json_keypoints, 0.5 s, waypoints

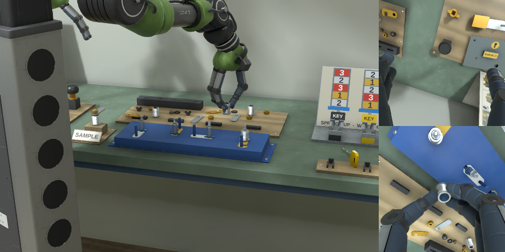R 358 -209 94, -7 2 -100, -95 31 7, 9, tips 0 -13 145, 12 14 146, -12 12 147. L 243 297 215, 8 -12 -99, -57 81 -15, 126, tips 0 75 145, 12 -74 147, -12 -74 147. Base. Camera -737 -1037 552, 70 62 -35, 65 -76 -1
{"right": {"points": [365.8, -211.3, 214.0, 371.6, -213.2, 93.3, 344.2, -204.1, 95.3], "thumb": [0.0, -13.1, 144.9], "index": [11.5, 14.4, 145.8], "middle": [-11.5, 11.7, 146.6]}, "left": {"points": [233.5, 311.0, 334.2, 202.1, 355.9, 204.8, 284.7, 237.3, 226.1], "thumb": [0.0, 75.2, 145.4], "index": [11.5, -74.1, 146.5], "middle": [-11.5, -74.1, 146.5]}, "base": [0.0, 0.0, 0.000]}

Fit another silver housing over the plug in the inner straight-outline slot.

{"right": {"points": [305.8, -205.8, 217.2, 306.3, -206.0, 96.8, 287.1, -200.5, 98.4], "thumb": [0.0, -5.5, 141.9], "index": [11.5, 8.6, 143.5], "middle": [-11.5, 5.0, 144.3]}, "left": {"points": [232.9, 310.9, 334.4, 201.4, 355.8, 205.1, 284.1, 237.2, 226.3]}, "base": [0.2, 0.0, 0.000]}
